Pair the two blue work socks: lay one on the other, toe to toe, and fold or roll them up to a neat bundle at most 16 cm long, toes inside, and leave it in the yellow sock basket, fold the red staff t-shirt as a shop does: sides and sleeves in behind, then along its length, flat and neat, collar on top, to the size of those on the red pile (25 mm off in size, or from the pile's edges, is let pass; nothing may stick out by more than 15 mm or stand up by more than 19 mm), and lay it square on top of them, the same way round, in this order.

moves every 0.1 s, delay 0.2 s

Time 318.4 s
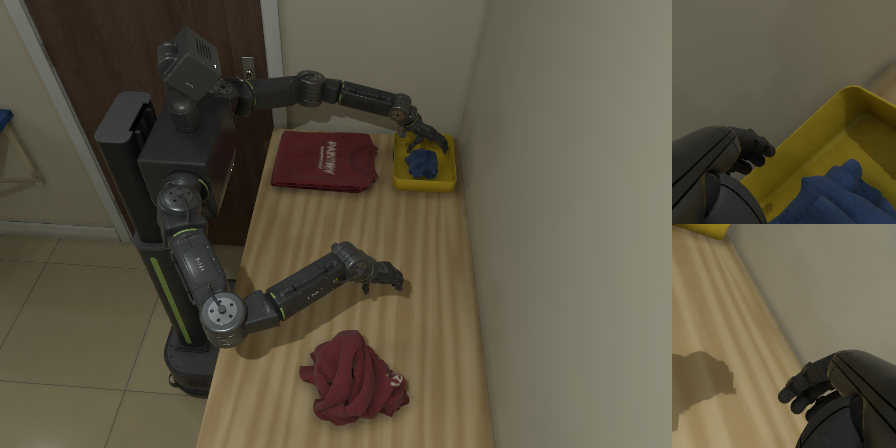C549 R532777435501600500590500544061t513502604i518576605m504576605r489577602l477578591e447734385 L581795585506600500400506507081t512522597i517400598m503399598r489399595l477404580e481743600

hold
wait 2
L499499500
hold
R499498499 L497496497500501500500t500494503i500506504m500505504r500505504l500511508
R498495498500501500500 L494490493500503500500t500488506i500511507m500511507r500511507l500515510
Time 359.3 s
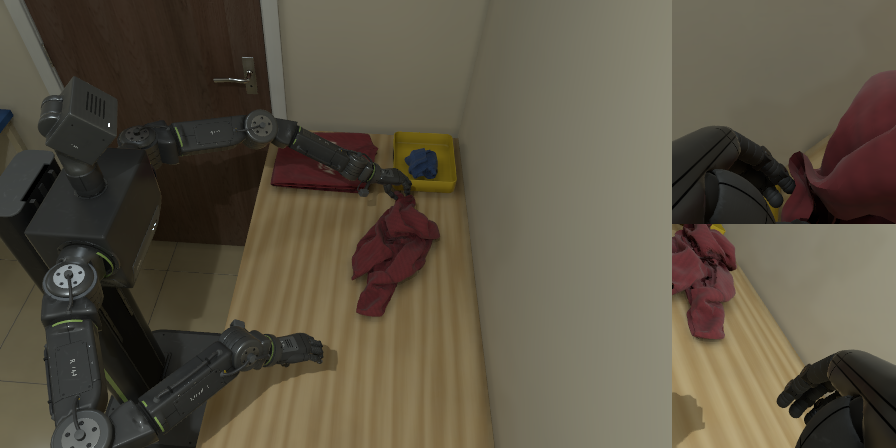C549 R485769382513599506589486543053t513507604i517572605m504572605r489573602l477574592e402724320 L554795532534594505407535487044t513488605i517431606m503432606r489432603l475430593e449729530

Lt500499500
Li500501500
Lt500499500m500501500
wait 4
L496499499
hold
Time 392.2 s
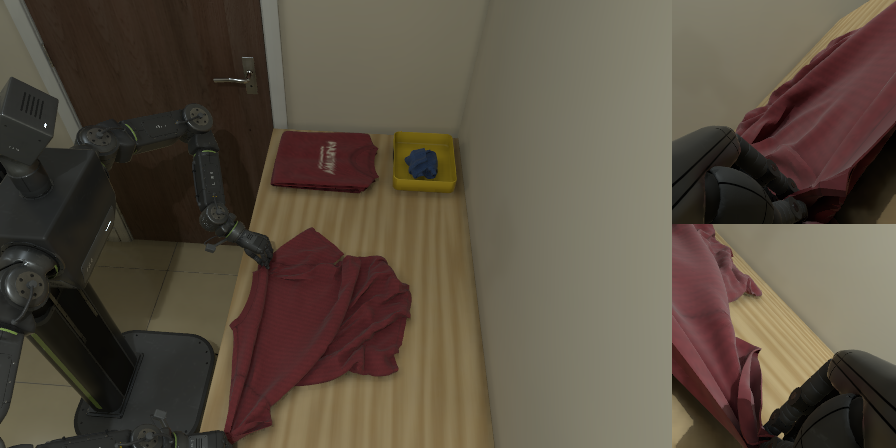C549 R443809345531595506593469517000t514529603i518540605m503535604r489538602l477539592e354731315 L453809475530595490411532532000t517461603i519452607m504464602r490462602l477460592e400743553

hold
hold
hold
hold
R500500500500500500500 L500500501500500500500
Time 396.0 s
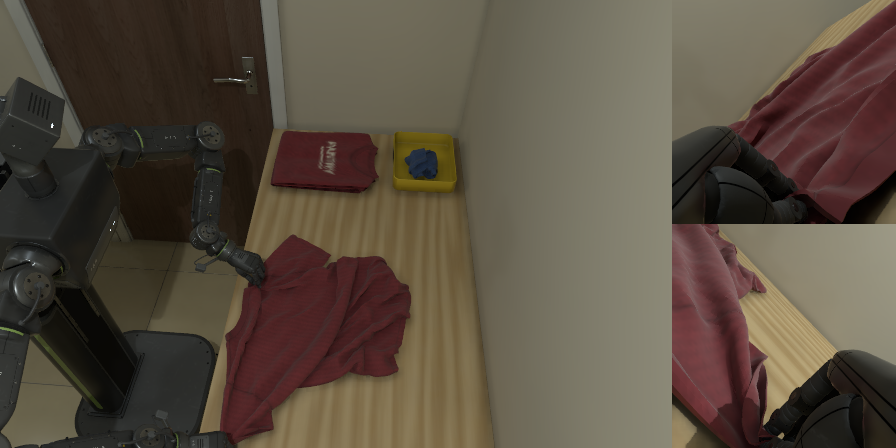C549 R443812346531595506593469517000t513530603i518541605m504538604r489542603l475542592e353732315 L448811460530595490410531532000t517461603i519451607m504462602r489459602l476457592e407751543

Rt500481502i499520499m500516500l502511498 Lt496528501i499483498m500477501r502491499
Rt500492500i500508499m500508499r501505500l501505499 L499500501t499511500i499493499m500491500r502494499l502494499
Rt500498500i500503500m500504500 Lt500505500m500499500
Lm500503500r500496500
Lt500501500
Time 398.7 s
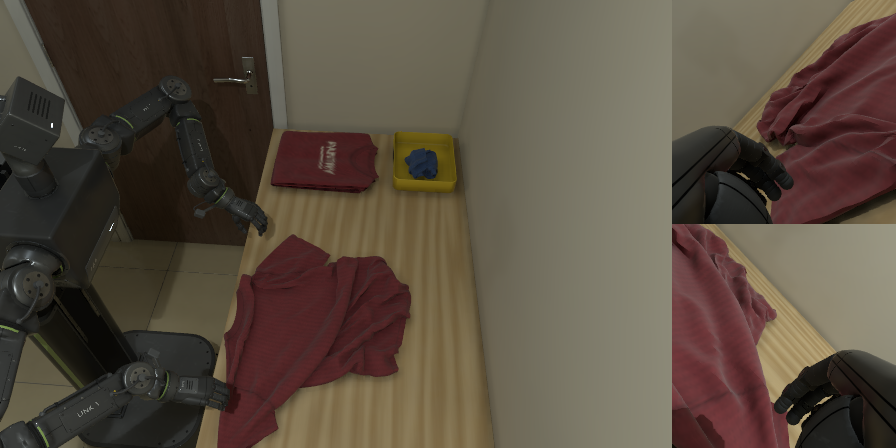C549 R434792370521598502597479510039t512514605i518565605m504565605r489566603l476568592e353729314 L443792495521598494406522527040t513487604i517434605m503435605r490434602l477433592e381728567

hold
hold
R500505504500502501500t500503500i500497500m500497500r500497500l501498500 L502504491501503501500t500497500i500503500m500503500r500503500l500501500
R501510509500504503500t501505500i500498500m500499500r500496500l501496500 L504509482501506503500t500495500i500502500m500501500r500504500l500504500
R503515513500505504500t502519496i500491499m500495499 L508515472502509504500t501482497i500509499m500504499e532508486
R504518516500506505500t500503500i500499500m500499500l500498500 L510518467502511505500t500498500i500503500m500502500l500502500
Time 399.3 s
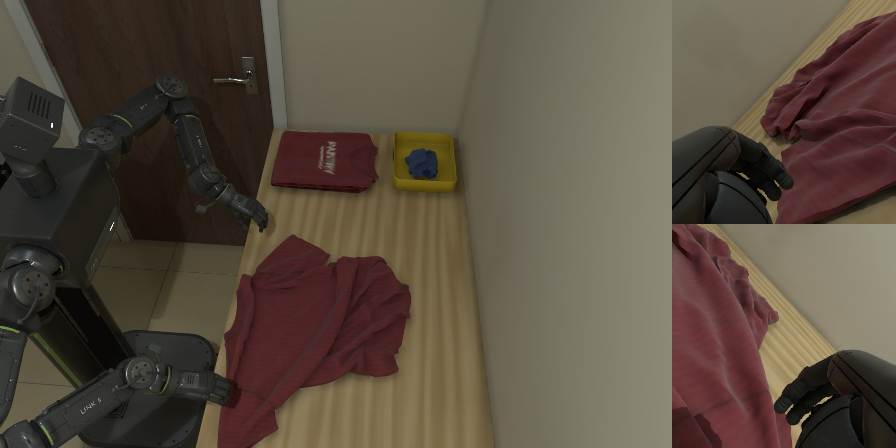C549 R434793372519598502598481509035t513516605i518564605m504564605r489564603l477566592e355732315 L444793493519598494407520530036t513485604i517436605m503436605r490436602l477434592e383729567

R504521517500506506500t501515496i500491499m500494499 L510520464502512505500t501487497i500508499m500505499
R504522517500506506500t499492501i500502500m500500501 L510521465502512505500t499507502i500498501m500501501
R504521514499505505500t499492501 L508522471502510505500t500506501
R503521510499504505500m500502500 L506521478502507504500
R502520506i500502501 L504520486502504503500m500499500
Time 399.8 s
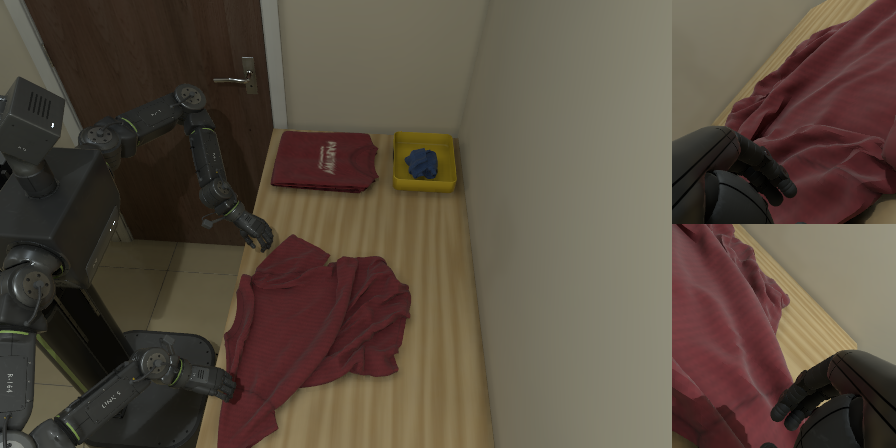C549 R436801378512599501599488501022t513525603i518558605m504560605r489562603l477564592e363744319 L448801480511599494411512544024t513477604i517441605m503440605r490438602l477436592e398734558

R502520503500501503500 L503519492502502503500t500501500
R501519501500500502500 L502519497
R502518500500500502500 L501518499501500502500
R501517500500500502500e505506504 L501517499
R501514500 L500514500501500501500
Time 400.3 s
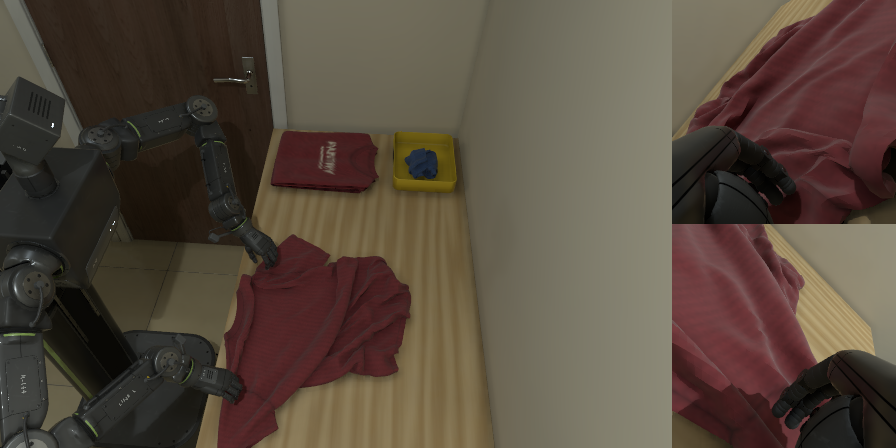C549 R437810380507600500600493498032t512517604i518562606m504561605r489562603l477564592e365750322 L450810475506600497413507549032t513483604i517439606m503438605r490438602l477436592e403738553

R500509500 L500509500
hold
hold
hold
hold
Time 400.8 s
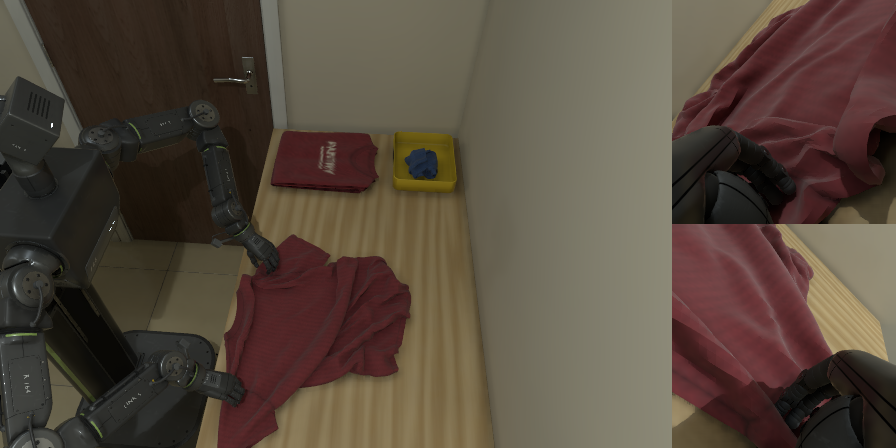C549 R438814380505600500600495498032t512518604i518562606m504561605r489562603l477564592e366751323 L450814475505600498413505549031t512482604i517439606m503438605r490438602l477436592e404739552

R501502500t501504500i500494499m500496500r500494500l500496500 L500503500t500496501i500506500m500505500r500505500l500503500
L501503499t500496500
R502502500i500494500m500496501r500494499l500496500 L502503499t500495500i500507500m500505500r500505500
R504503500t501505500i500496500m500496500r500494499l500495500 L503503499t501494500i500507500m500505500r500505500l500504500
R504503499i500496500m500495500r500494500l500495500 L504503499i500507500m500505500r500505500
R504503499t501505500i500495500m500495500l500495500 Lt501493500i500507500m500505500r500505500l500504500
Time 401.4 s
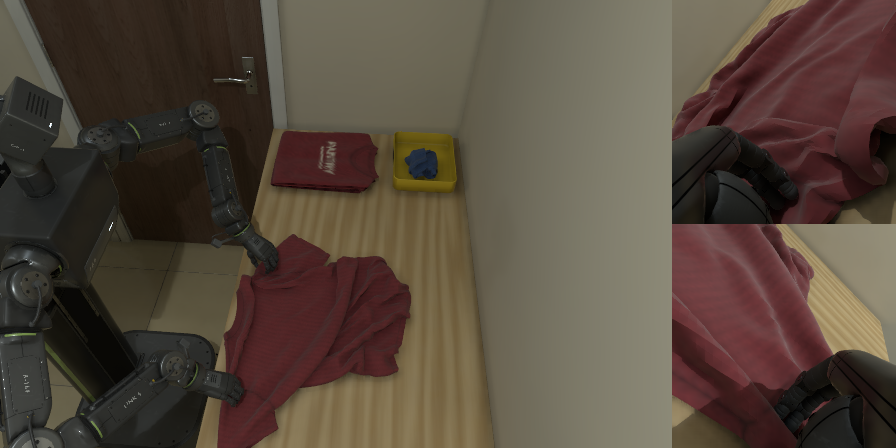C549 R438814380505600500600495498027t512517604i518556605m504557605r489556602l477560592e367751323 L450814475504600498413505549026t512483605i517445606m503443605r490443602l477439592e405739551

Rt501507500i500496500m500495500r500495500l500495500 Lt501491499i500507499m500505500r500505500l500505500
Ri500495500m500495500r500494500l500494500 L502504500t501490499i500508499m500505500r500505500l500506500
Rt501508500i500495500m500495500l500494500 Lt501490499i500507499m500505500r500506500l500506499
Rt501510499i500495500m500495500r500495500l500494500 Lt500491499i500506499m500505500r500506500l500506499
Rt501511499i500495500m500495500r500494500l500494500 Lt500490499i500505499m500505500r500506500l500506500
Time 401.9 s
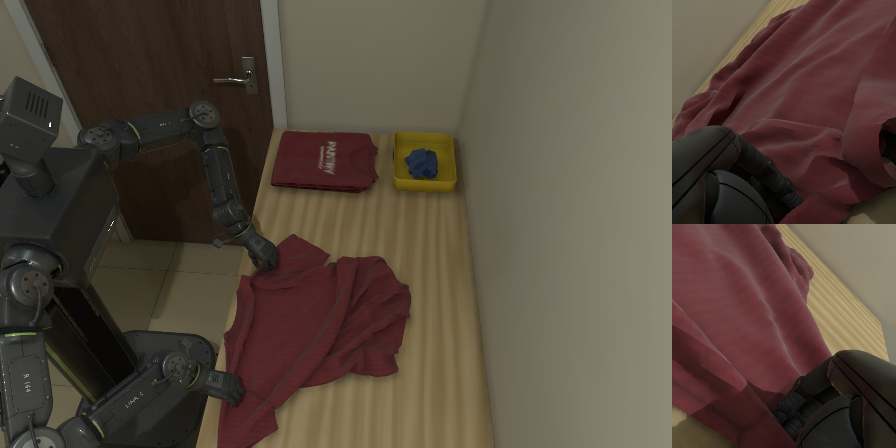C549 R439814380505600500600495498020t512517605i518549605m504550605r489547602l477551592e367751324 L451814475504600498413505549015t512481605i517455606m503451605r490451602l477447592e405739551

Rt500511499i500494500m500495500r500494500l500494500 Lt500490499i500504499m500505500r500506500
Rt500509499i500494499m500495500r500495500l500494500 Lt500490499m500505500r500506500l500505500
Rt500508500i500494499m500495500l501495500 Lt500490499m500505500l500506500
Rt500507500m500495500 Lt500489499m500504500l500506500
Rt500508500i500497499m500496500 Lt500488499
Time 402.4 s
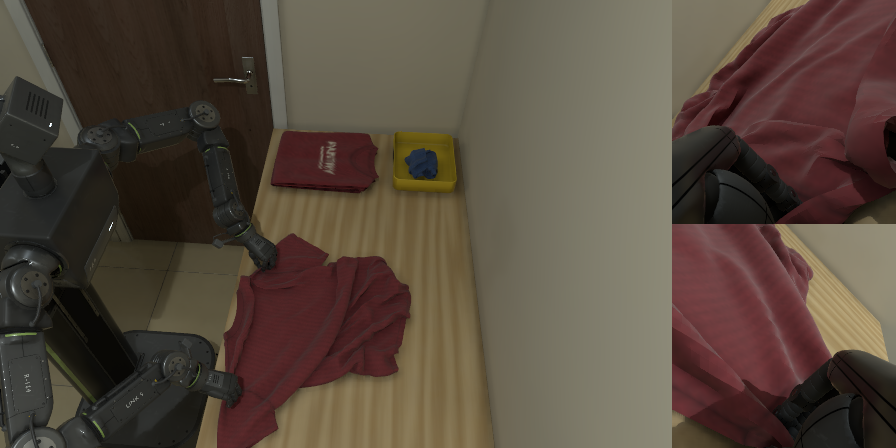C549 R439814380505600500600495498003t512527605i518542605m504542605r489539603l476542592e367752324 L451814475504600498413505549004t512477606i517461604m503459605r490460603l477455592e405739551

Rt501509498i499496499m500498499 Lt501488499
Rt503527489i498487494m501493496 Lt501486498
Rt506541477i497479488m501488493 Lt501485496i500503499m500503499
Rt507545470i496475485m501486492 Lt503468487i499512494m501507496
Lt506456475i497520489m502512493
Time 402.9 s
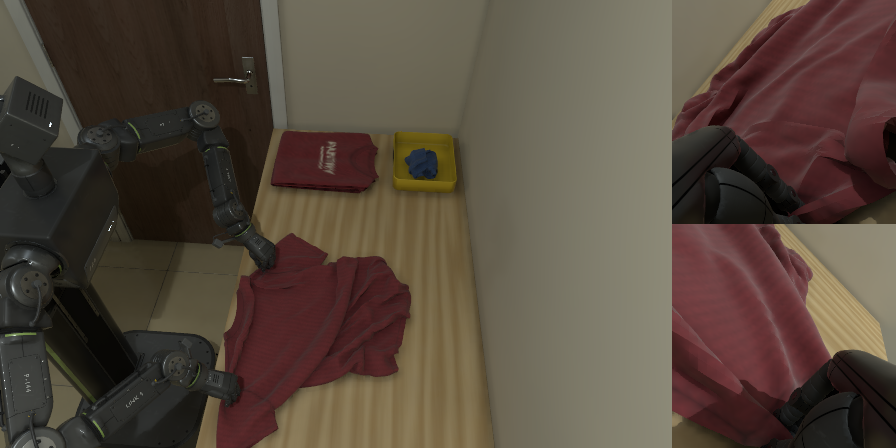C549 R439814380506600500600494498000t512529606i518541605m505541606r489539603l477540592e367752324 L451814475504600498413505549001t512473607i518460605m503460606r490462603l477460592e405739551

Lt508451469i497524486m502513492
Rt507544471
R500500500 L501501500499499499500m502513492
R500496499500500498500 L501496501498499497500e498497503
R501490499500500496500 L501490502497498496500e495497505
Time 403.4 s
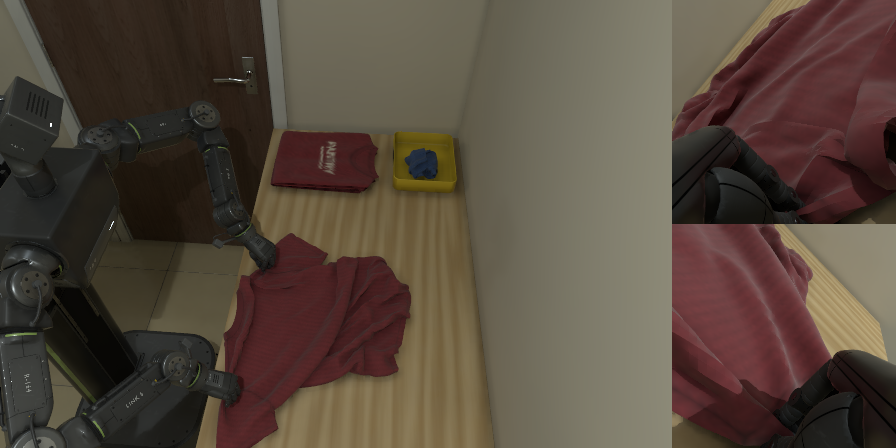C549 R440814380506600500600494498000t512530605i518540605m503541606r489539603l477540592e367752324 L452814475505600497413505548000t512472606i518460605m503461606r490462603l477460592e405739551

R501483499500500494500m502486492 L501484503497497494500e493495508
R500478499500500492500 L500479504497497493500e491496509
R501476500500500492500 L501476504496497493500
R504473499500500491500 L504473505496496492500
R508469499500499490500 L506469506496495492500
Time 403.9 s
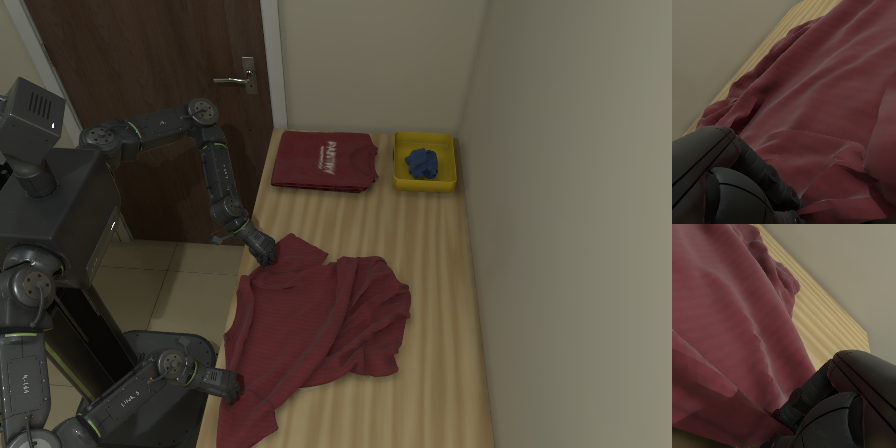C549 R440807380514599500599486498000t512530605i518540605m503541606r489539603l477540592e365749322 L453808476513599494412514545000t512472606i518460605m503461606r490462603l477460592e402737554

R513464499500498489500 L509464508496494490500
R517459498500497488500 L511459511495493489500
R519455497500496488500 L512455512495492488500
R521454497500496488500 L514454513495491488500
R521457497500496488500 L513457512496491489500
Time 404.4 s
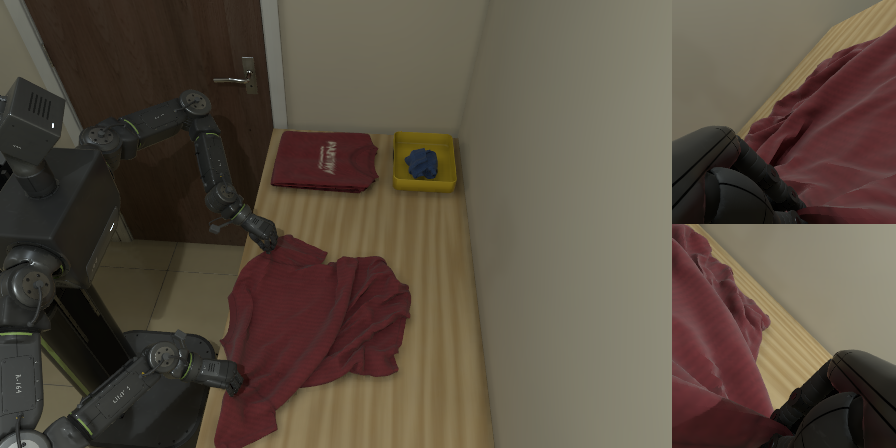C549 R447792379529596501596471501000t512530605i518541605m503541606r489539603l477540592e364744320 L457792479527596489411529536000t512471606i518460605m503461606r490462603l477460592e396734559

R519462498500496489500 L512462510497493490500e494489506
R513472498500497492500 L508473507497495493500
R507484499 L504484504
hold
hold
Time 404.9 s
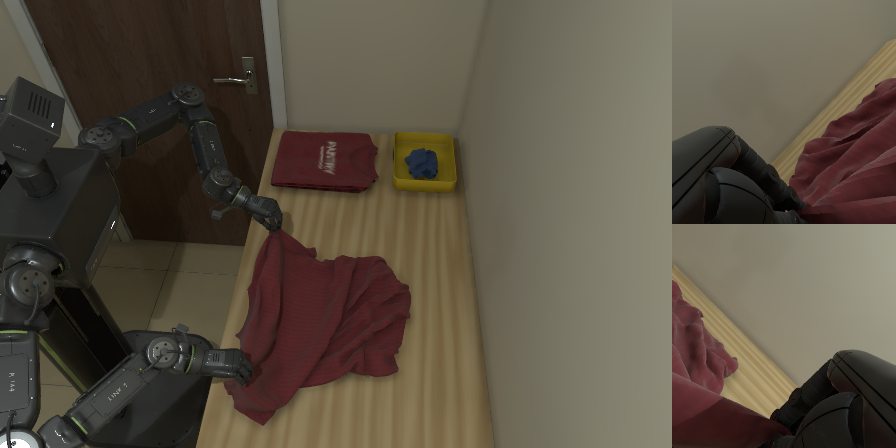C549 R455777378541591502591459506000t512531605i518541605m503541606r489539603l477540592e365740319 L462778483540591488413542525000t512471606i518460605m503461606r490462603l477460592e393730561

R499499500
L499500500
hold
hold
hold
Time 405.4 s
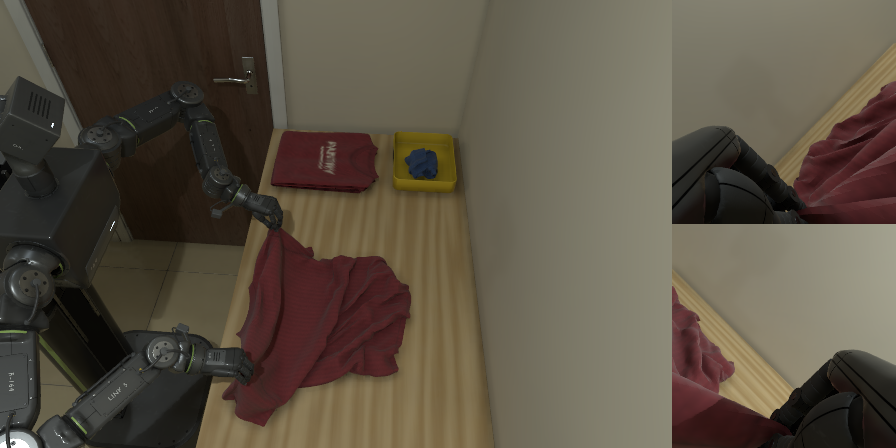C549 R455777378542591502591458506000t512531605i518541605m503541606r489539603l477540592e365740319 L462777483540591488413542525000t512471606i518460605m503461606r490462603l477460592e393730562

hold
hold
hold
hold
hold
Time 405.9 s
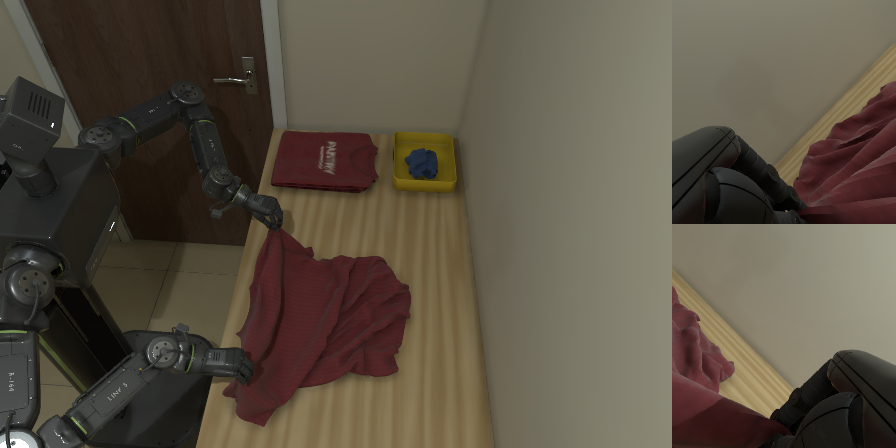C549 R455777378542591502591458506000t512531605i518541605m503541606r489539603l477540592e365740319 L462777483540591488413542525000t512471606i518460605m503461606r490462603l477460592e393730562

hold
hold
hold
hold
hold
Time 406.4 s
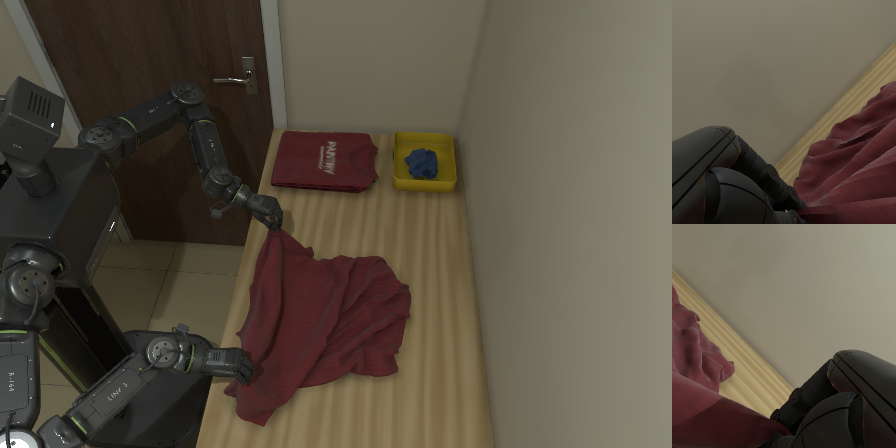C549 R455777378542591502591458506000t512531605i518541605m503541606r489539603l477540592e365740319 L462777483540591488413542525000t512471606i518460605m503461606r490462603l477460592e393730562

hold
hold
hold
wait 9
R503490500500498499500 L504490501500501499500
R508480499500496499500 L508479501500503499500
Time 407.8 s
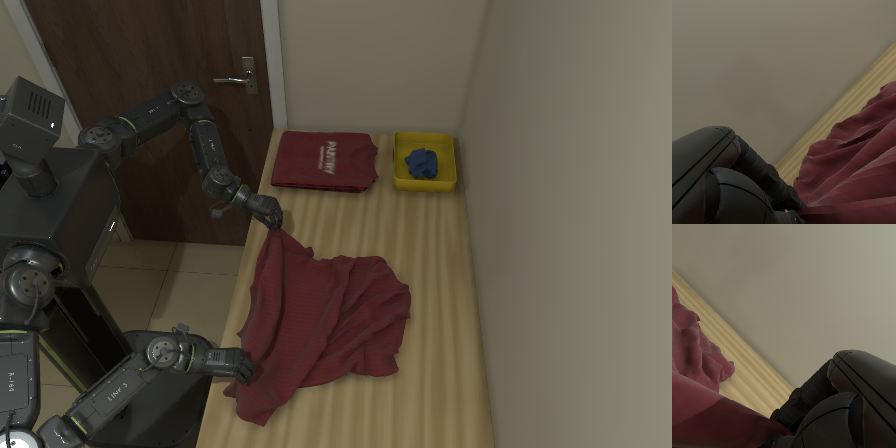C549 R455777378542591502591458506000t512531605i518541605m503541606r489539603l477540592e365740319 L462777483540591488413542525000t512471606i518460605m503461606r490462603l477460592e393730562

R513469498500495499500 L514469502500505499500
R516463498501494499500 L516463502500506499500
R519457498501493498500 L519458503500507498500
R520454498501492498500e513484500 L521454503499507498500
R521451498500492498500 L522451503499507498500
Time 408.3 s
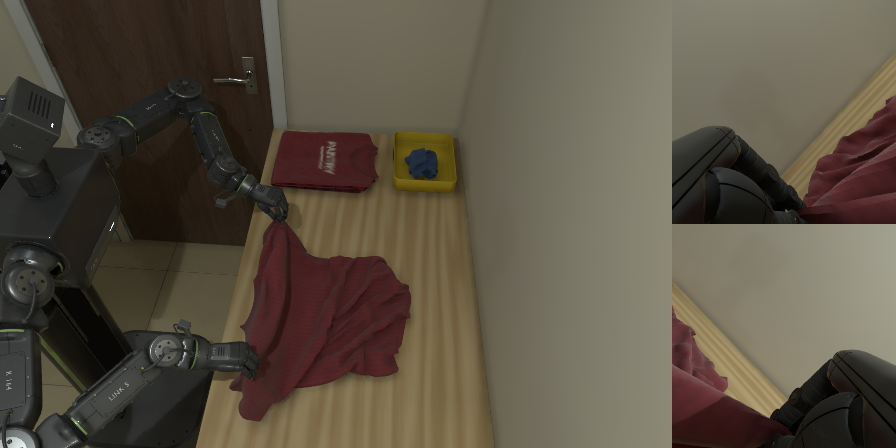C549 R461765377543590506589457512000t512531605i518541605m503541606r489539603l477540592e367736318 L468765483540590485415543531000t512471606i518460605m503461606r490462603l477460592e393725562

R522449498500492498500 L522449503499508498500e505478499
R521448498500492498500 L521448503499508498500
R520448498501492498500 L521448503499507498500
R518450498501493498500 L519450503499506498500
R517452498501494497500 L517451503499505498500
